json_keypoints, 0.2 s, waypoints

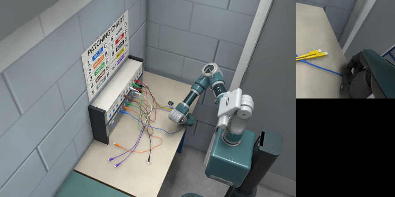R 313 -336 -2, 16 -20 -97, -67 -74 5, 0, tips 17 40 106, 20 50 108, 6 44 67, -10 42 59, -21 41 54. Base. Camera 146 774 1345, 25 -65 -72, -92 -39 4
{"arm": {"points": [294.1, -312.6, 114.2, 319.5, -329.0, -2.3, 306.2, -343.9, -1.4], "thumb": [17.5, 39.5, 106.3], "index": [19.8, 50.2, 107.8], "middle": [6.0, 44.0, 66.7], "ring": [-9.9, 41.7, 59.2], "little": [-21.4, 40.7, 53.6]}, "base": [0.0, 0.0, 0.000]}

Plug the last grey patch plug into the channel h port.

{"arm": {"points": [294.6, -313.3, 122.2, 320.0, -329.7, 5.7, 306.7, -344.6, 6.6], "thumb": [18.4, 46.0, 103.7], "index": [20.8, 44.8, 104.2], "middle": [6.0, 44.0, 64.7], "ring": [-10.0, 42.4, 57.7], "little": [-21.2, 41.2, 52.5]}}
